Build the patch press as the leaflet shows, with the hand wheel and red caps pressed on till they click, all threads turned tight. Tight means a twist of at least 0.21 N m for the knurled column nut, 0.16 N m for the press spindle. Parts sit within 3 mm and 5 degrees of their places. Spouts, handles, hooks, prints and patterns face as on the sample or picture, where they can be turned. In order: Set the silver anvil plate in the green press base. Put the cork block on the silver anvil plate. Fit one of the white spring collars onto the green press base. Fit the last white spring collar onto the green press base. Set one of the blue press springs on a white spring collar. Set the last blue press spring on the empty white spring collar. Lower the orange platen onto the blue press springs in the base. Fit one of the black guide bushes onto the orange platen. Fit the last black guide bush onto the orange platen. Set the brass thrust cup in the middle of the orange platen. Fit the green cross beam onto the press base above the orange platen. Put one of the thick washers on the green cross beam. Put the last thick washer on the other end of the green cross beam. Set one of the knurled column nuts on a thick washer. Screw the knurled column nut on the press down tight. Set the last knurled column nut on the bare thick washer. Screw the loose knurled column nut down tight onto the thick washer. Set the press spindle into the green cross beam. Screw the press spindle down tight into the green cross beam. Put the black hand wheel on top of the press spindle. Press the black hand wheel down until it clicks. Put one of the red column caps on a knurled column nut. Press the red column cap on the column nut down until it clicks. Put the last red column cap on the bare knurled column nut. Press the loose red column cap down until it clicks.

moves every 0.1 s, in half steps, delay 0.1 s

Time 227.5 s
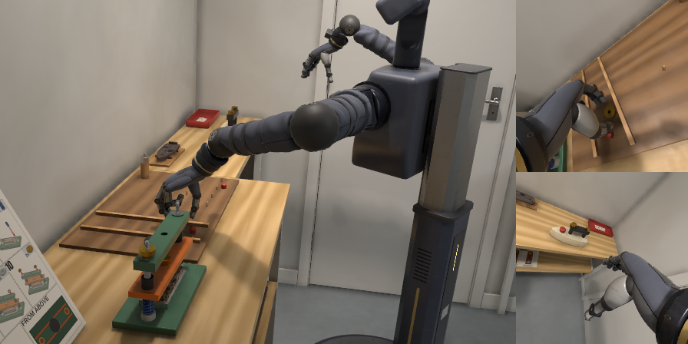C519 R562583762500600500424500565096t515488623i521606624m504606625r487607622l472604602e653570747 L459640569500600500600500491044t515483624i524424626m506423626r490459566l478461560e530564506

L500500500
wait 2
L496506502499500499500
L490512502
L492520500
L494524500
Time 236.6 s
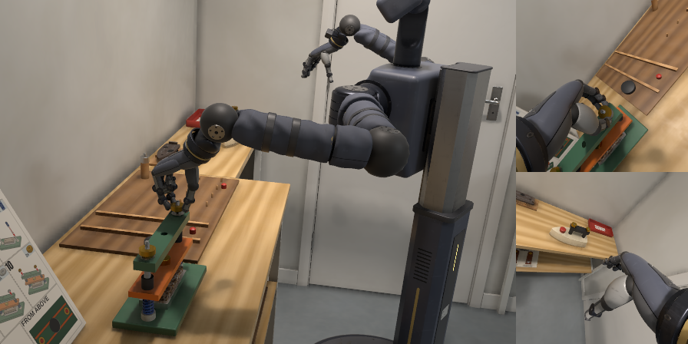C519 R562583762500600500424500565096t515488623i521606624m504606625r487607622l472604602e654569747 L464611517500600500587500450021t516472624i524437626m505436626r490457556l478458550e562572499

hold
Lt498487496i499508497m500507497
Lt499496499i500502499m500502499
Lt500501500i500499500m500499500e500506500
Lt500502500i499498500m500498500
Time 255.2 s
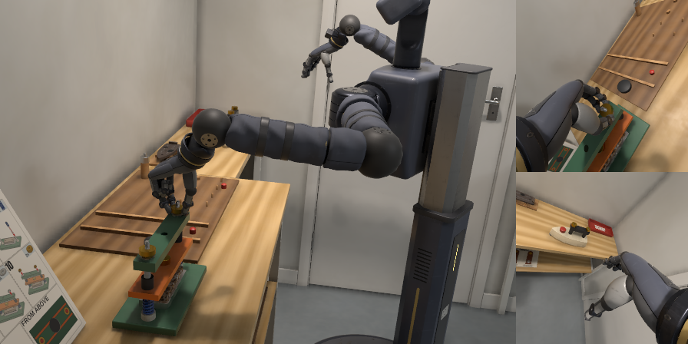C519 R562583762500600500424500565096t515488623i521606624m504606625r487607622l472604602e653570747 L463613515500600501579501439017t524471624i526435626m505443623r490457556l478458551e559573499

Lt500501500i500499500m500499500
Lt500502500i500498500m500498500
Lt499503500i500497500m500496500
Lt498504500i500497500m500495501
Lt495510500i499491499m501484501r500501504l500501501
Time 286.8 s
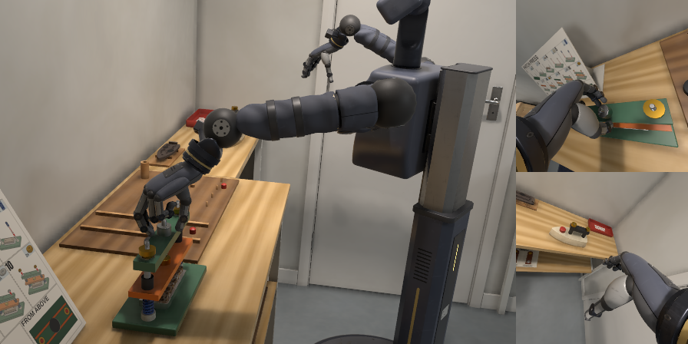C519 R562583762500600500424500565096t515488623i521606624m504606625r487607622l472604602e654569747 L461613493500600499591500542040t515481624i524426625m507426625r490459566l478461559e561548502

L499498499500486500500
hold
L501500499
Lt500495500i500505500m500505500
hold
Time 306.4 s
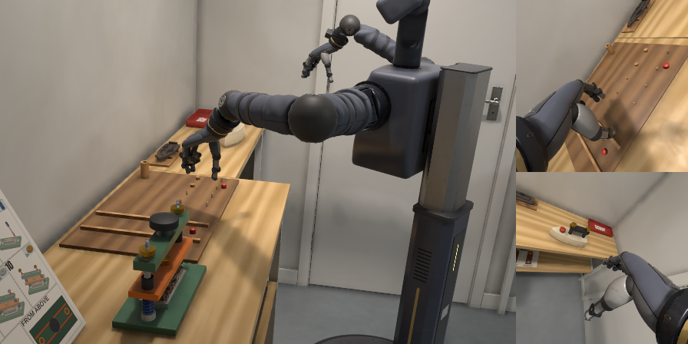C519 R562583762500600500424500565096t515488623i521606624m504606625r487607622l472604602e654569747 L472621597500600500578500438064t515493624i524413625m506413625r490460566l478461560e522562510

L525534603500530500500
L527536602501532499500
L528536600500532500500
L528538598501530501500
L526540593501526501500
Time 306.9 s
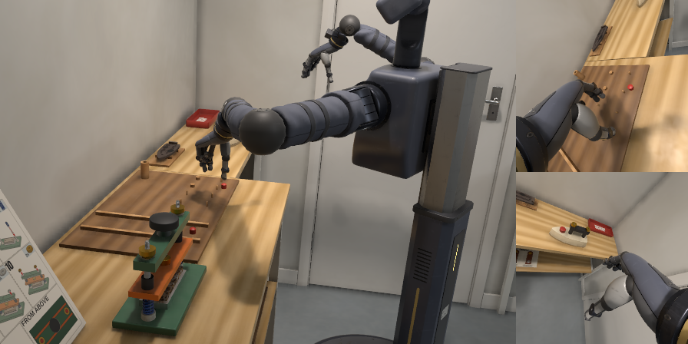C519 R562583762500600500424500565096t515488623i521606624m504606625r487607622l472604602e654569747 L480630624500600499557499418064t515493624i524413625m506413625r490460566l478461560e500576526

L524540575500522500500
L517536556500518500500
L510526533
L507520517501504501500
hold
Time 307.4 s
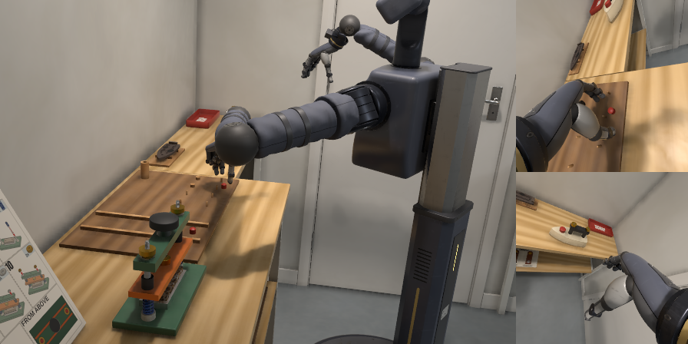C519 R562583762500600500424500565096t515488623i521606624m504606625r487607622l472604602e654569747 L484640640500600500544500410064t515493624i524413625m506413625r490460566l478461560e492585538

L500504500500502500500
hold
hold
L499502501t500496500i500504500m500504500
L499504504t500488500i500512500m500512500
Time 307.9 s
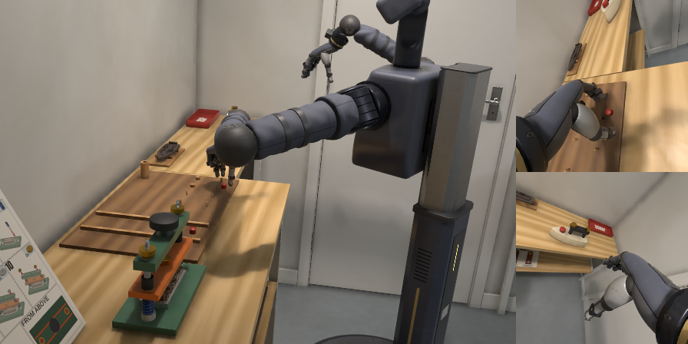C519 R562583762500600500424500565096t515488623i521606624m504606625r487607622l472604602e654569747 L484641641500600500542500409064t515493624i524413625m506413625r490460566l478461560e492585538

L499506504i500512500m500512500
L499508504t500489500i500512500m500512500
L499508501t500496500i500505500m500505500
L499510501t500498500i500505500m500505500
L499510501t500497500i500502500
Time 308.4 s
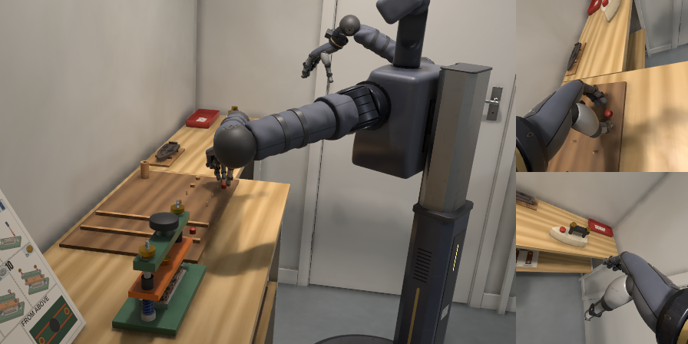C519 R562583762500600500424500565096t515488623i521606624m504606625r487607622l472604602e654569747 L484642642500600500542500409037t515480625i524428626m506428625r490460566l478461560e492586539

L501512501t500497499i499503499m500502499
L500510500t501487497i499507498m500507498r500500498l501499498
L500510500t500499500i499500500m501500500r500501500l501500500
L499506501i500498501m500499501r500500501
L500504500r500500501
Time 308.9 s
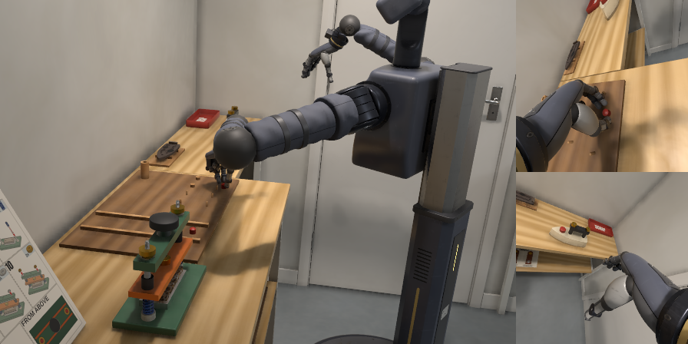C519 R562583762500600500424500565096t515488623i521606624m504606625r487607622l472604602e654569747 L484646642500600500542500409025t516473623i523433625m506433625r490460565l479461559e492587540

L500504500
L500504500
L500504500
hold
hold
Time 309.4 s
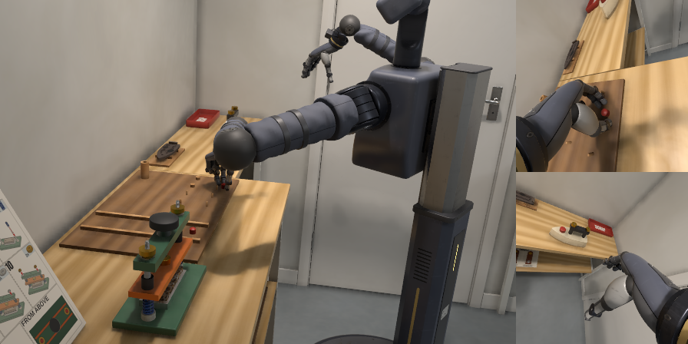C519 R562583762500600500424500565096t515488623i521606624m504606625r487607622l472604602e654569747 L484646642500600500542500409031t515476624i523430626m506431625r490460566l479461559e492587540

hold
Lt500494500i501505500m500505500
hold
Li500506500m500505500
Lt500495500i500506500m500505500
Li500506500m500505500
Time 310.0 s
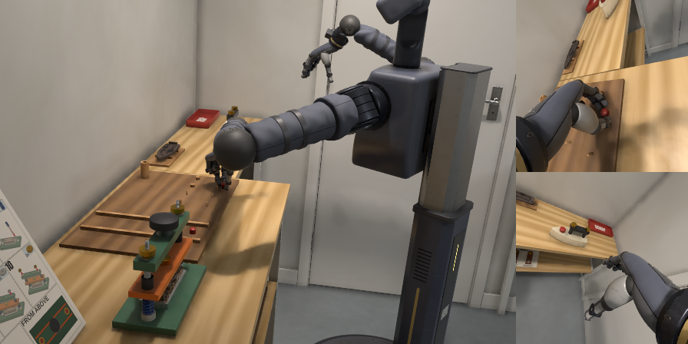C519 R562583762500600500424500565096t515488623i521606624m504606625r487607622l472604602e654569747 L484646642500600500542500409019t515470624i524436626m506437626r490460566l479461559e492587540

Lt500496500i500506500m500505500
Lt500496500i500506500m500505500
Lt500496500i500506500m500505500
Lt499500500i500507500m500501500
Lt500497499i499503499m500502499
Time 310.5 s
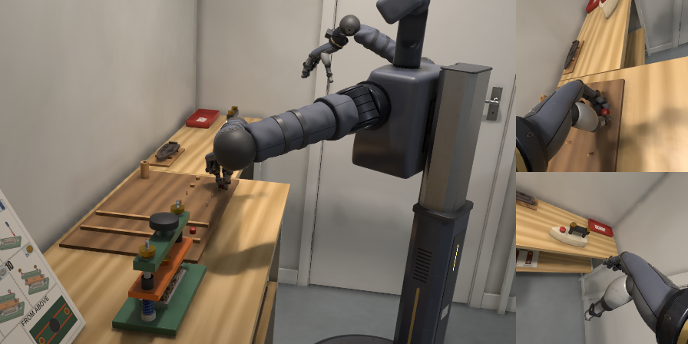C519 R562583762500600500424500565096t515488623i521606624m504606625r487607622l472604602e654569747 L484646642500600500542500409009t515468625i525444627m506442626r490460566l479461559e492587540

Lt500492498i499503498m500503498r500500498l500499498
Li499501498r500500497l500500497
L500500500t501493498
Lt501495498r500500497l500500498
L500492500l500499498
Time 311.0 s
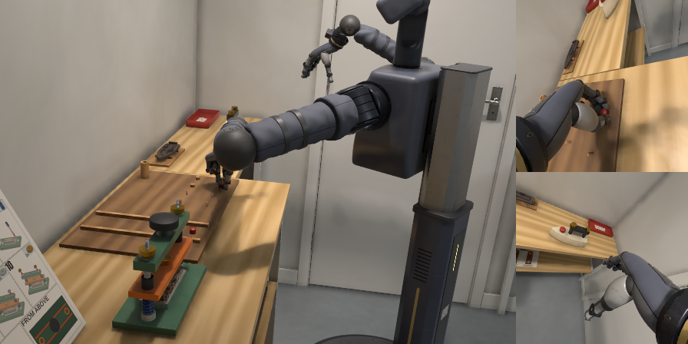C519 R562583762500600500424500565096t515488623i521606624m504606625r487607622l472604602e654569747 L484646642500600500542500409008t515466624i524444625m506442626r490460563l479461557e492587540

L500480500t501495499r500499498
L498460493501498501500
L495438482500494500500
L489426458500488500500r500499499
L482426433500482500500t500494498
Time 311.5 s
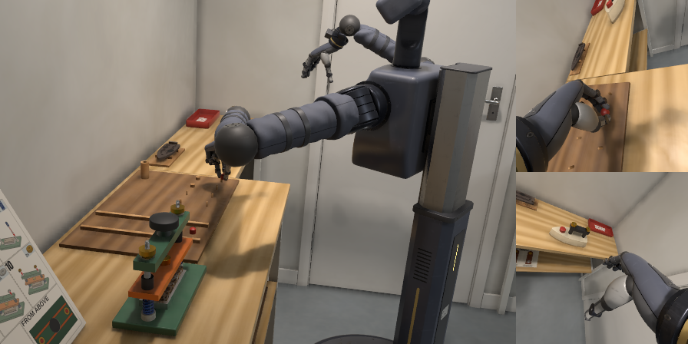C519 R562583762500600500424500565096t515488623i521606624m504606625r487607622l472604602e654569747 L482634638500600500547500412008t516467625i524444625m506442625r490459561l479460555e494582535

L478434413500478500500l500500499
L476442404500476500500t500493498i499503499r500500499
L475450399500474497500
L473456398499472499500e580454432
L476460398500472500500e586462440
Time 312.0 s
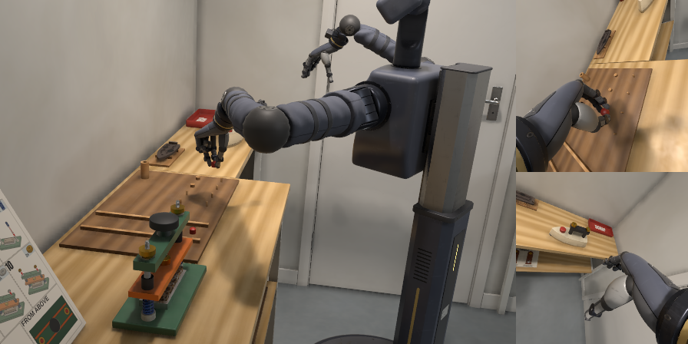C519 R562583762500600500424500565096t515488623i521606624m504606625r487607622l472604602e654570747 L476619612500600500566500425008t515466624i524444625m506442625r490459560l478460554e512567515

L477462396500472500500
L477464394499472499500
L477468394499472499500
L477470394500472500500
L479472392500472500500e582482477
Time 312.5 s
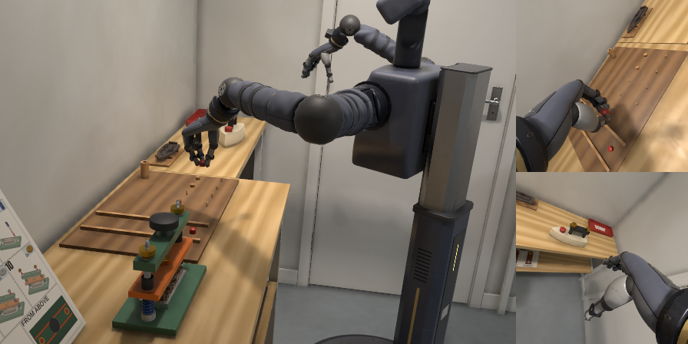C519 R562583762500600500424500565096t515488623i521606624m504606625r487607622l472604602e654569747 L470610584500600500583500444008t515466624i524444625m506442625r490459560l478460554e536558504

L480474391500472500500e574490483
L480474391499472499500e566492487
L481476389499472499500e559492491
L483478390499472499500
L484480389499472501500
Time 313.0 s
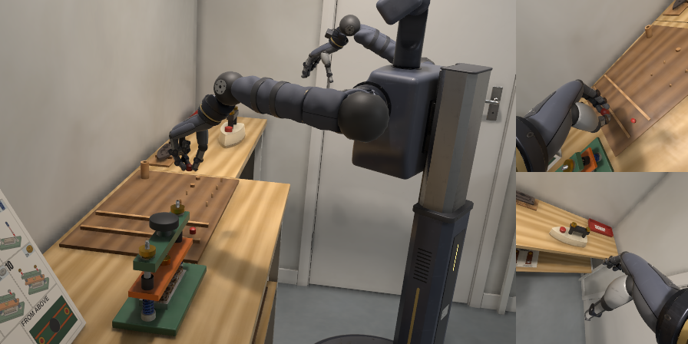C519 R562583762500600500424500565096t515488623i521606624m504606625r487607622l472604602e653570747 L465603554501600501595499468008t515466624i524444625m506442625r490459560l478460554e554556501

L484480389499470501500
L484482389500470500500
L486484387499470499500
L487486389499472499500
L488488387500472500500e511502499
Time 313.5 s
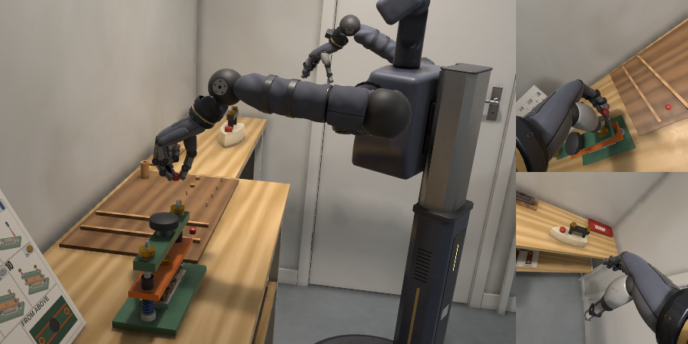C519 R562583762500600500424500565096t515488623i521606624m504606625r487607622l472604602e653570747 L461598524501600501600499495008t515466624i524444625m506442625r490459560l478460554e562554501

L488490387499470501500e506502500
L490490386499470501500
L491494387499470499500
L493498389499470499500
L493504389497472500500
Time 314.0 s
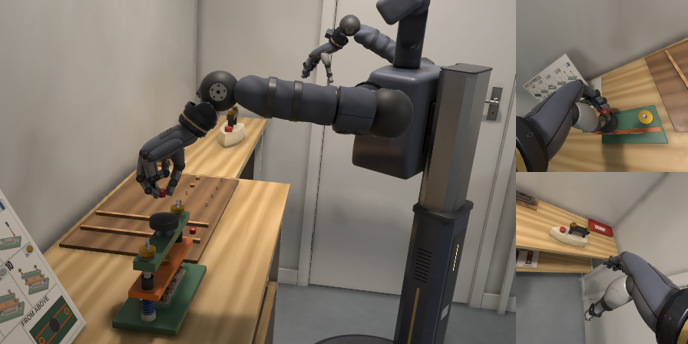C519 R562583762500600500424500565096t515488623i521606624m504606625r487607622l472604602e653570747 L458597496501600501598499519008t515466624i524444625m506442625r490459560l478460554e562554501

L493508391499472501500
L495516404499476501500
L496524424499480501500
L497526449500486500500
L499524475
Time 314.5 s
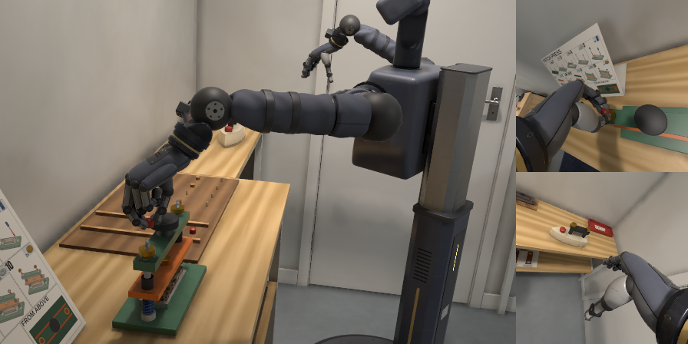C519 R562583762500600500424500565096t515488623i521606624m504606625r487607622l472604602e653570747 L457601471500600501591499540008t515466624i524444625m506442625r490459560l478460554e557556500

L500518492497498500500
hold
hold
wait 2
L499502501
L500506503
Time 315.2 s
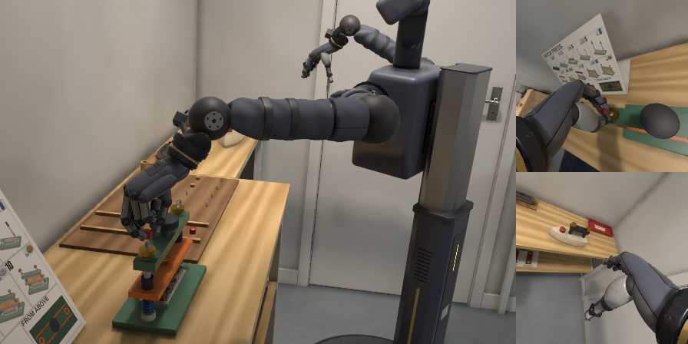C519 R562583762500600500424500565096t515488623i521606624m504606625r487607622l472604602e653570747 L457604469500600500591500542008t515466624i524444625m506442625r490459560l478460554e556557500

L499508504
L500508503
L500510503
L500510500
L500510500
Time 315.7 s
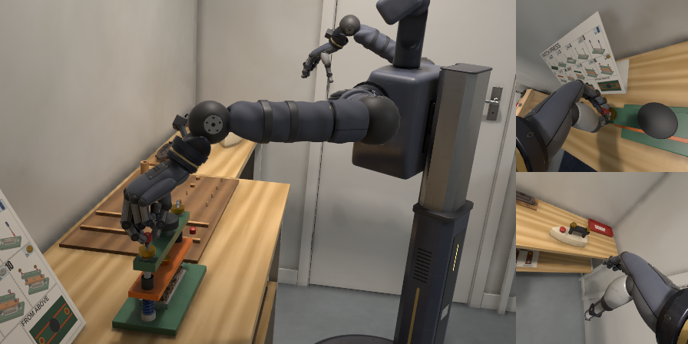C519 R562583762500600500424500565096t515488623i521606624m504606625r487607622l472604602e653570747 L457606470500600500591500542008t515466624i524444625m506442625r490459560l478460554e556558500

L500510500
L500508500
hold
hold
Lt500495499i500502500r500500499
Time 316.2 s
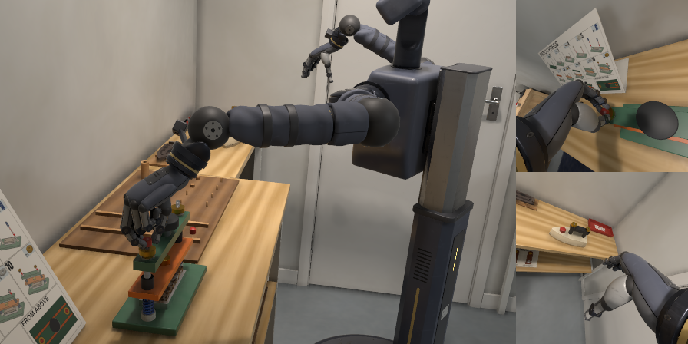C519 R562583762500600500424500565096t515488623i521606624m504606625r487607622l472604602e653570747 L457608470500600500591500542008t515466624i524444625m506442625r490459560l478460554e556558500

L500500500t500498500i500501500m500501500r500500499
Lt500501500i500499500m500499500r500500501
Lt500502500i500498500m500498500r500500501
Lt500503500i500496500m500496500
Lt500504500i500495500m500495500
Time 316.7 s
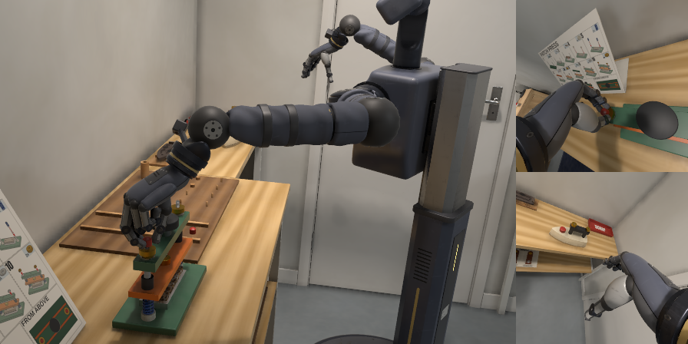C519 R562583762500600500424500565096t515488623i521606624m504606625r487607622l472604602e653570747 L457608470500600500591500542011t515468625i524442626m506440626r490459560l478460554e556558500

Lt500504500i500493500m500494500r500500502l500500502
Lm500496500r500501504l500501504
Lm500498500r500501505
Lr500501503l501501503
Lr500500502
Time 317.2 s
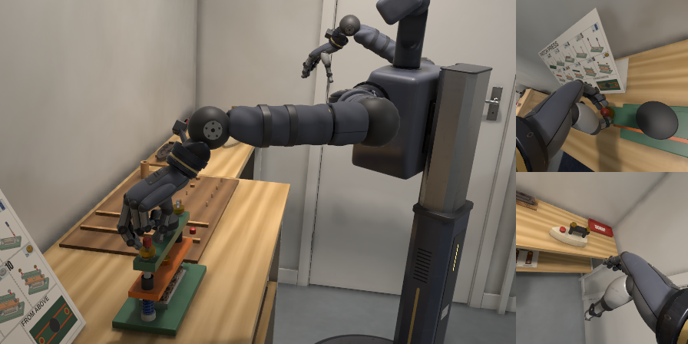C519 R562583762500600500424500565096t515488623i521606624m504606625r487607622l472604602e653570747 L457608470500600500591500542022t515472625i524435626m506434626r490460564l478461558e556558500

hold
L500496500l500500501
L500490500
L499484499
L499482499
L497484500
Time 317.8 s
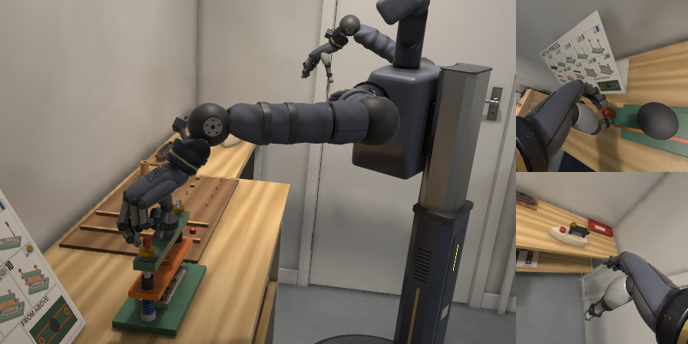C519 R562583762500600500424500565096t515488623i521606624m504606625r487607622l472604602e653570747 L457606470500600500591500542023t515472625i524435626m506434626r490460566l479461559e556558500

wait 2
L500500500
hold
Lt500495500i499506500m500505500
Lt500494500i499507500m500506500
Li500507500m500506500
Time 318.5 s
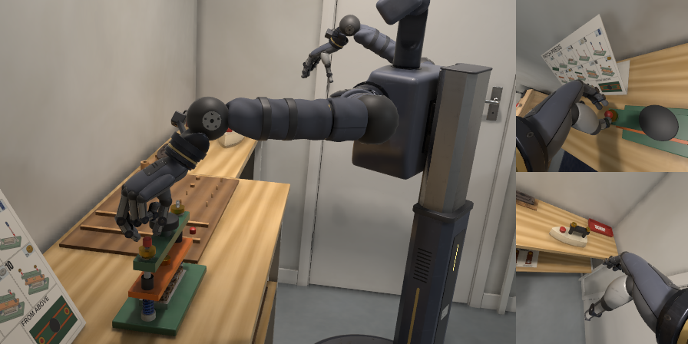C519 R562583762500600500424500565096t515488623i521606624m504606625r487607622l472604602e653570747 L456604470500600500591500542018t515470625i524437626m506436626r490460566l479461560e555557500

Lt500495500i500507500m500506500
Lt500495500i500507500m500506500
Lt500495500i500507500m500506500
Lt500495500i500505499m500506499
Lt500495500m500505499
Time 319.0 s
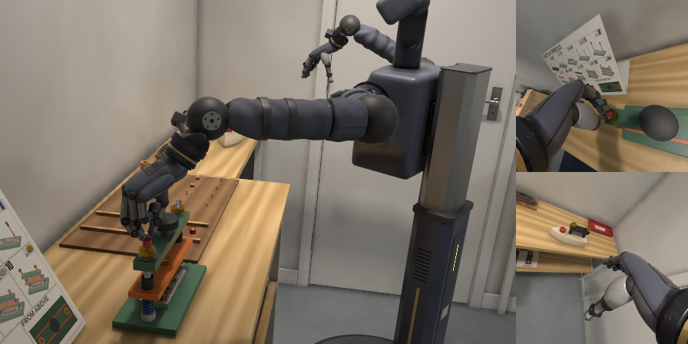C519 R562583762500600500424500565096t515488623i521606624m504606625r487607622l472604602e653570747 L456604470500600500591500542001t515462625i524447626m506446626r490460566l479461560e556557500

Lt500497499i499503499m500502499
L500504500t501489496i498506498m500505498r500500499l500499499
L499510499t502479491i497510496m499509495r500500497l501500497
L499516499t502478490i497511495m499510494l501499497
L499522499t502486494i498509496m499506497r500500497
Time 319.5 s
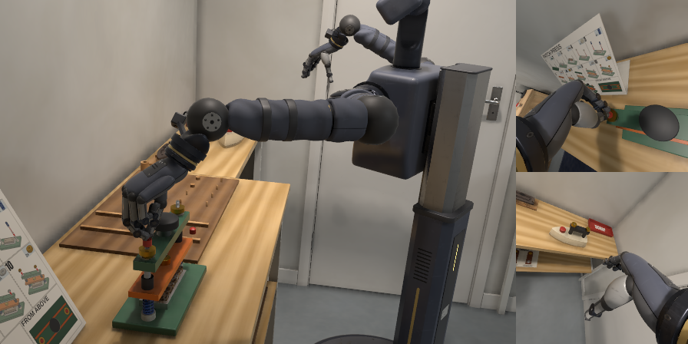C519 R562583762500600500424500565096t515488623i521606624m504606625r487607622l472604602e653570747 L456604470500600500591500542000t515457624i523451625m506451624r491460564l479461558e555558500

L496528496t501493497i499506498m500502499r499500497l500500498
L493534496501500499500t501496499i499505499m500501500l500500498
L491538495r500499499
L490538496l500499500
L490540496r500499501l500500501
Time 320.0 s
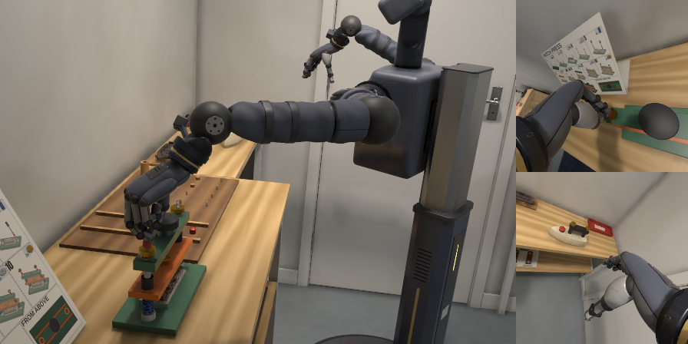C519 R563583763499600499424500565096t515488623i521606624m504606625r487607622l472604602e653570747 L457605469499600500590501543000t515459624i524452625m506452623r490460561l479460555e555558500

hold
hold
L488544495
L488548495
L488554495
L487558494
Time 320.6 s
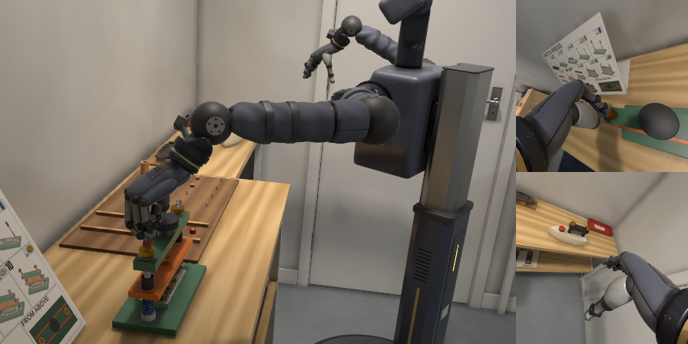C519 R564584763499600499424500565096t515488623i521606624m504606625r487607622l472604602e654570747 L457605469498600500590502543000t515458624i524452625m506452623r490459562l478460556e555559500

hold
hold
hold
L487550494
L488542495
L490530496
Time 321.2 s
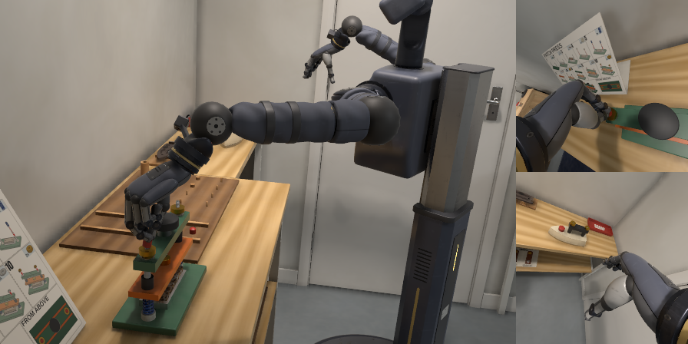C519 R564584763499600499424500565096t515488623i521606624m504606625r487607622l472604602e654570747 L457605469499600500590501543000t515458624i524452625m506452623r490459562l478460556e555559500

L491518498
L493506499r500501501
L494494500
L497490503
L500488503i499501499
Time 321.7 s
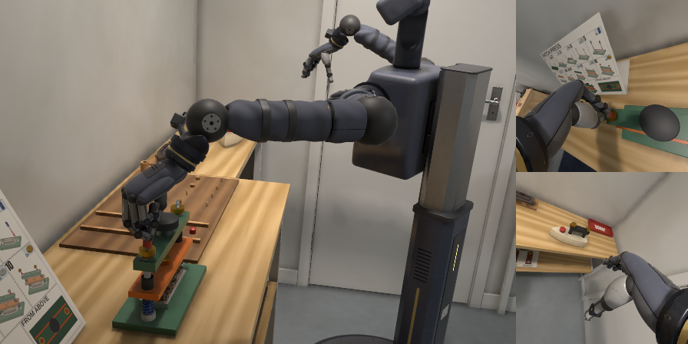C519 R562583762500600500424500565096t515488623i521606624m504606625r487607622l472604602e653570747 L456604470500600501591499542000t515459624i524453625m506451624r490460562l478460556e555557500

L504490501t501492497m500502499
Lt501491497i499502499m500503499r500499499
Lt501489496i499503498
Lt502488496m500504498r500499499l500500499
Lr500500499
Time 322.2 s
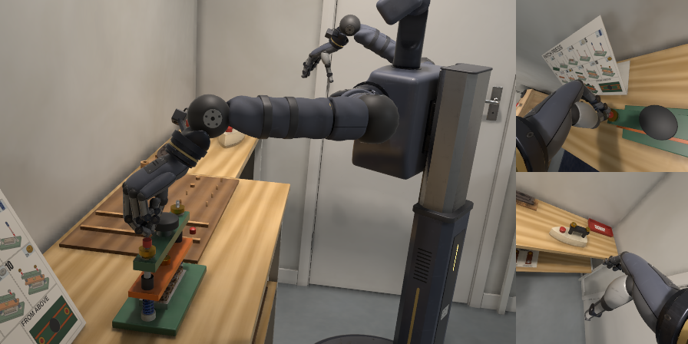C519 R562583762500600500424500565096t515488623i521606624m504606625r487607622l472604602e653570747 L456603470500600500591500542000t515458624i523453625m506451624r490459561l478460556e556557500

Lt501491497i499501499m499502499r500500497l501499498
Lt500498499i500498500m499499500l501499498
Lr500500499l501500500
Lt500497499r500500501l500500501
Li501497500
L501502501t500500499i502494501m500497500r500500502l500500502
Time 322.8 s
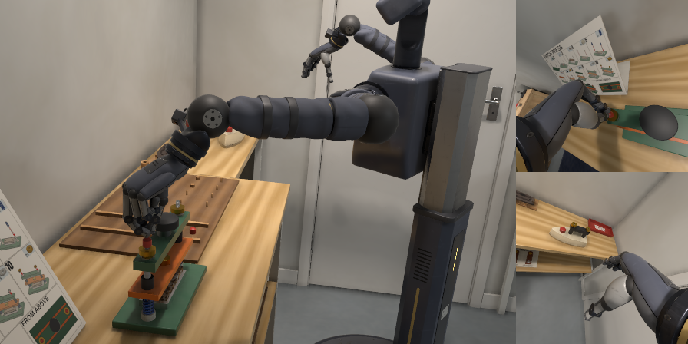C519 R562583762500600500424500565096t515488623i521606624m504606625r487607622l472604602e653570747 L456603470500600500591500542000t514459624i523452625m506450624r490459560l479460555e556557500

L504504501t500508500i502487501m501489501l501501502
Lt500514500i502487500m501484501r500500502l501502503
Li501483501r500500502l500501503
L499504501i500490499l500500502
Li499494500r500500502
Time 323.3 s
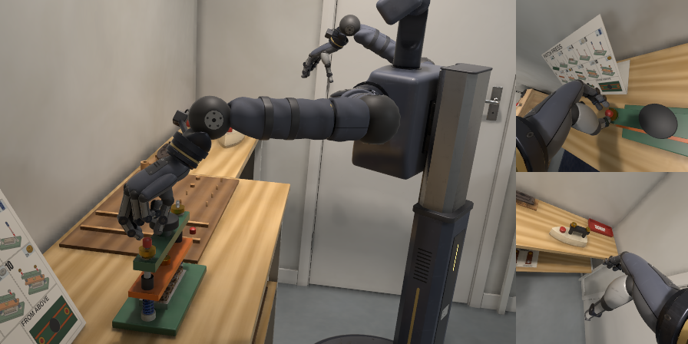C519 R562583762500600500424500565096t515488623i521606624m504606625r487607622l472604602e653570747 L457604470500600500591500542023t514472624i525434626m507434625r490459563l479461558e556557500

L500504500t501500500i499499499r500500502l500500501
Li499500500l500500501
L500508500r500501501
L500514500r500501501
L500518500
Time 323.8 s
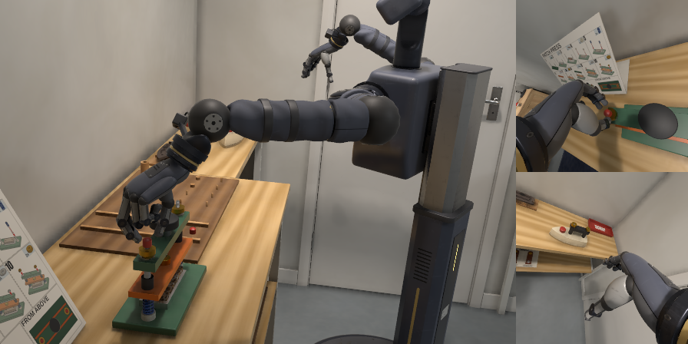C519 R562583762500600500424500565096t515488623i521606624m504606625r487607622l472604602e653570747 L457606470500600500591500542024t515472624i524434625m507434625r490460565l479461559e556558500

L500516500
L500510500
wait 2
Lt500498500i500503500m500503500
Lt500497500i500505500m500505500
Lt500497501i500505500m500505500
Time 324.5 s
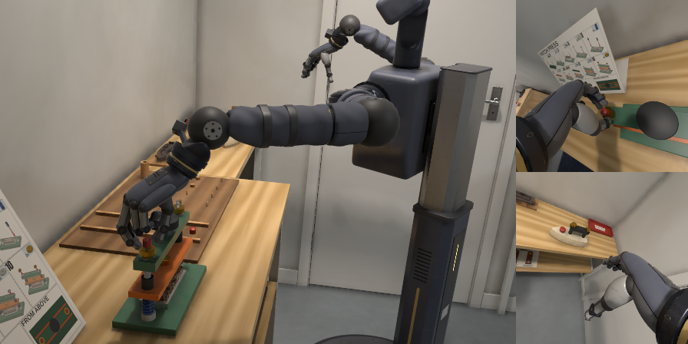C519 R562583762500600500424500565096t515488623i521606624m504606625r487607622l472604602e653570747 L457608470500600500591500542021t515471624i524435625m507435625r490460566l479461559e556559500

Lt500497501i500505500m500505500
Lt500496500i500505500m500505500
Lt500495500i500505500m500505500
Lt500494500i500506500m500501500
L501500501t500500499i500506500
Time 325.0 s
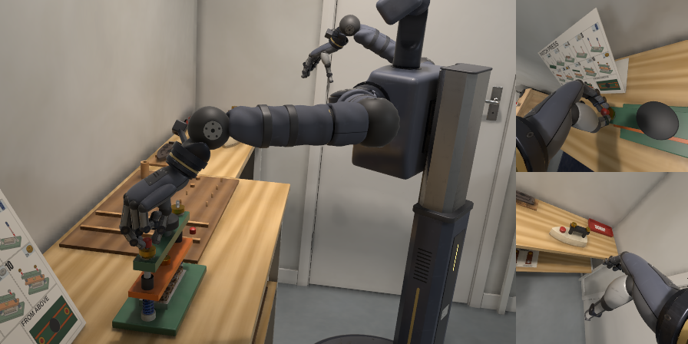C519 R562583762500600500424500565096t515488623i521606624m504606625r487607622l472604602e653570747 L457608470500600500591500542010t515467625i524442626m507441626r490460566l479461559e556559500

Lt500496498i499502499m499503498
Lt501495498m499505498r500500498l500500498
Lr500500497l501500497
Lm500504499
Li500502499r500500497l501499498
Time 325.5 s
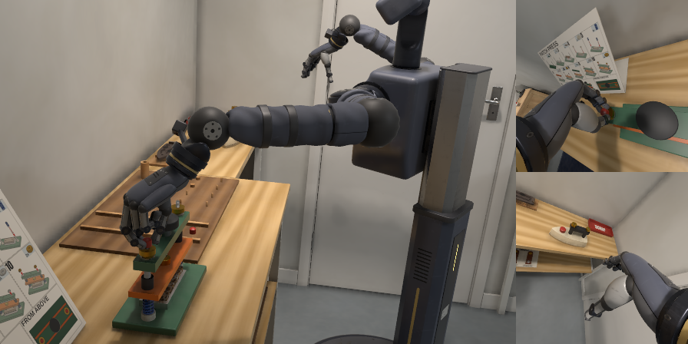C519 R562583762500600500424500565096t515488623i521606624m504606625r487607622l472604602e653570747 L457608470500600500591500542008t515466624i523443626m506442625r490460563l479461557e556558500

L500498500t500496499r499499498
L500496500
hold
L500494500
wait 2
Lt500496499m500503499l500500499
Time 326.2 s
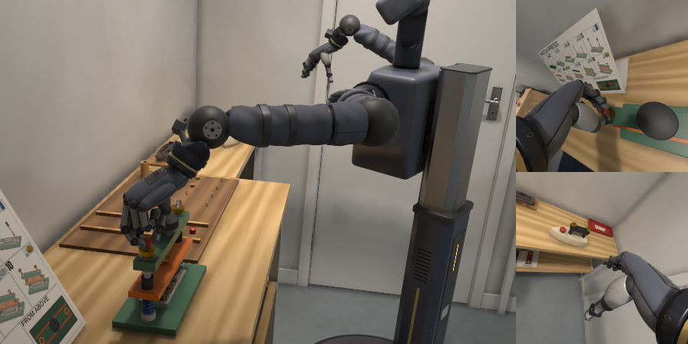C519 R562583762500600500424500565096t515488623i521606624m504606625r487607622l472604602e653570747 L457608470500600500591500542009t515467624i524443625m506442626r490459561l479460556e556558500

L501494501t500498500i500501500m500501500
Lt500501500i500499500m500499500l500500501
L503494500t500502500i500498500m500498500l500500501
L503486500t500503500i500496500m500497500
L501476501t500504500i500495500m500496500
L499454504t500509500i500489500m500490499r500500502l501500501
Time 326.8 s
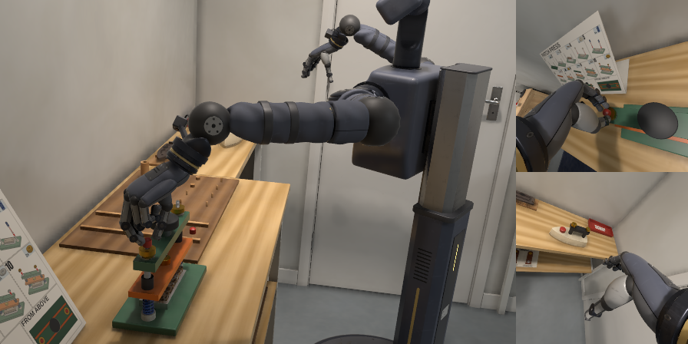C519 R562583762500600500424500565096t515488623i521606624m504606625r487607622l472604602e653570747 L457604470500600500591500542016t515470625i524440625m506438627r490459561l478460556e556557500

L501436511500504500500t500506500m500492499l500500502
L505436537500510500500
L509450565500518500500r500500502
L513476587500524500500r500500502l501500501
L515500600500526500500
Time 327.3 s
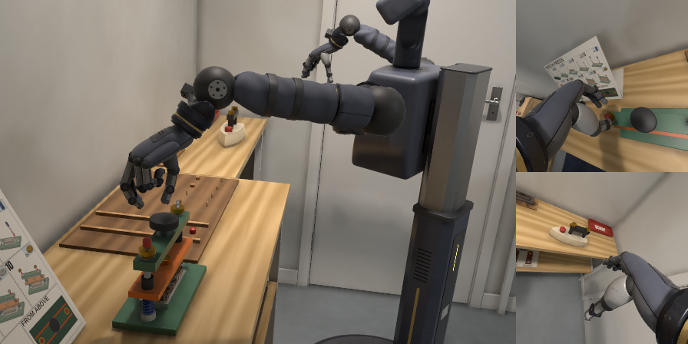C519 R562583762500600500424500565096t515488623i521606624m504606625r487607622l472604602e653570747 L458591482500600500595500531031t515476625i524430625m506430626r490459564l478460558e560553501

L514516604500528500500r500500501
L513526606501528499500r500501501l500501501
L513536603501528499500
L514540601503528500500
L514544598503528500500
